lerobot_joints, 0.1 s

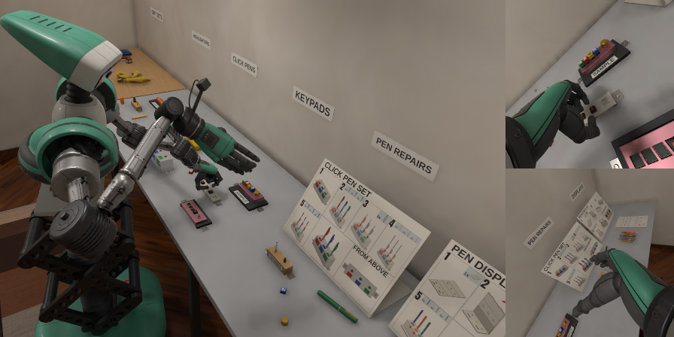R joints 54 88 -13 137 -113 85 -48, 477 -291 408, 66 46 -59, 43 -88 -20, 96, tips 15 -12 123, 21 106 124, 4 106 125, -13 107 122, -28 104 102. L joints 36 24 -56 117 3 -100 69, 453 45 37, -3 0 -100, -97 -23 3, 14, tips 18 -26 106, 17 -68 108, 6 -44 74, -10 -40 66, -22 -39 59. Torso joints 246. Base. Camera 223 -1138 919, 27 79 -54, 95 -29 6
{"right_j1.pos": 53.7, "right_j2.pos": 87.6, "right_j3.pos": -12.8, "right_j4.pos": 136.8, "right_j5.pos": -112.7, "right_j6.pos": 85.1, "right_j7.pos": -47.6, "right_grip.pos": 100, "right_thumb_x.pos": 14.9, "right_thumb_y.pos": -12.0, "right_thumb_z.pos": 123.1, "right_index_x.pos": 21.1, "right_index_y.pos": 105.6, "right_index_z.pos": 124.2, "right_middle_x.pos": 3.9, "right_middle_y.pos": 106.3, "right_middle_z.pos": 125.3, "right_ring_x.pos": -12.5, "right_ring_y.pos": 106.7, "right_ring_z.pos": 121.6, "right_little_x.pos": -28.1, "right_little_y.pos": 104.4, "right_little_z.pos": 102.2, "left_j1.pos": 35.8, "left_j2.pos": 23.7, "left_j3.pos": -55.9, "left_j4.pos": 116.6, "left_j5.pos": 3.2, "left_j6.pos": -99.9, "left_j7.pos": 69.3, "left_grip.pos": 15, "left_thumb_x.pos": 17.5, "left_thumb_y.pos": -26.2, "left_thumb_z.pos": 106.2, "left_index_x.pos": 17.4, "left_index_y.pos": -67.5, "left_index_z.pos": 108.1, "left_middle_x.pos": 6.4, "left_middle_y.pos": -43.6, "left_middle_z.pos": 74.3, "left_ring_x.pos": -9.6, "left_ring_y.pos": -40.3, "left_ring_z.pos": 66.2, "left_little_x.pos": -21.6, "left_little_y.pos": -39.5, "left_little_z.pos": 59.0, "t1.pos": 245.5, "forward.pos": 0.0, "left.pos": 0.0, "turn_left.pos": 0.0}

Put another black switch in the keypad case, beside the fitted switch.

{"right_j1.pos": 53.7, "right_j2.pos": 87.7, "right_j3.pos": -12.9, "right_j4.pos": 136.8, "right_j5.pos": -112.6, "right_j6.pos": 85.0, "right_j7.pos": -47.5, "right_grip.pos": 100, "right_thumb_x.pos": 14.9, "right_thumb_y.pos": -12.0, "right_thumb_z.pos": 123.1, "right_index_x.pos": 21.1, "right_index_y.pos": 105.6, "right_index_z.pos": 124.3, "right_middle_x.pos": 3.9, "right_middle_y.pos": 106.3, "right_middle_z.pos": 125.3, "right_ring_x.pos": -12.6, "right_ring_y.pos": 106.7, "right_ring_z.pos": 121.6, "right_little_x.pos": -28.2, "right_little_y.pos": 104.3, "right_little_z.pos": 102.2, "left_j1.pos": 35.1, "left_j2.pos": 24.7, "left_j3.pos": -55.6, "left_j4.pos": 115.6, "left_j5.pos": 3.2, "left_j6.pos": -97.6, "left_j7.pos": 69.1, "left_grip.pos": 15, "left_thumb_x.pos": 17.4, "left_thumb_y.pos": -26.0, "left_thumb_z.pos": 106.2, "left_index_x.pos": 17.4, "left_index_y.pos": -67.6, "left_index_z.pos": 108.1, "left_middle_x.pos": 6.4, "left_middle_y.pos": -43.9, "left_middle_z.pos": 73.6, "left_ring_x.pos": -9.6, "left_ring_y.pos": -40.3, "left_ring_z.pos": 66.2, "left_little_x.pos": -21.4, "left_little_y.pos": -39.5, "left_little_z.pos": 58.4, "t1.pos": 245.5, "forward.pos": -0.1, "left.pos": -0.1, "turn_left.pos": 0.0}
